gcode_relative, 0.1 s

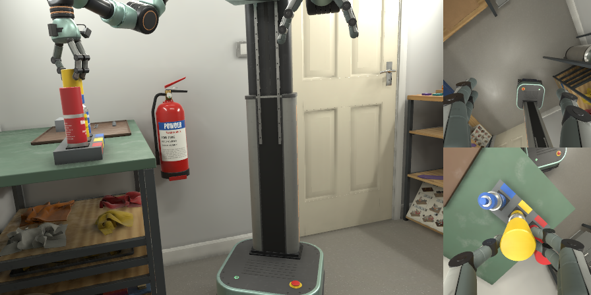R 570 -432 1086, -1 0 -100, 18 98 0, 43, tips 0 -30 145, 12 30 146, -12 30 146. L 596 233 1133, 0 0 -100, 0 -100 0, 126, tips 0 75 145, 12 -74 147, -12 -74 147. Base. Camera 1415 284 1058, -93 -32 -20, -31 95 -6

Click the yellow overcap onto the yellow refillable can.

T1 G91 G1 X-0.6 Y-0.2 Z-7.3 A0.0 B0.0 C0.0 S27.5
T1 M100 (thumb) 0.0 0.0 -1.0
T1 M100 (index) 0.0 -1.0 -1.0
